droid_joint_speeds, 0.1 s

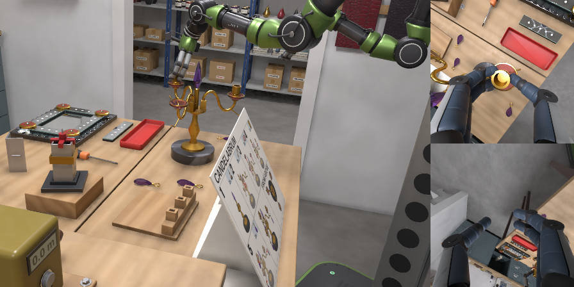R joints -19 -2 115 -38 -63 -125, 565 -139 315, 41 2 -91, -80 49 -34, 38, tips 0 -28 146, 12 27 146, -12 27 146. L joints 6 27 72 7 -67 130, 691 322 253, 3 39 -92, 80 -56 -21, 18, tips 0 19 144, 12 -16 146, -12 -17 146. Torso joints 833. Base. Camera -289 1292 602, 58 -72 -39, -75 -65 9

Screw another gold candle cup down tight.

[0.00, 0.00, 0.01, 0.00, 0.00, 0.00, 0.70, 0.000, 0.000, 0.000, 0.000, 0.000, 0.000, 0.000, 0.000, 0.000, 0.14, -0.14, 0.22, 0.65, -0.25, -1.20, 0.97, 0.000, 0.000, 0.000, 0.000, 0.000, 0.000, 0.000, 0.000, 0.000, 0.000, 0.000, 0.000, 0.00]
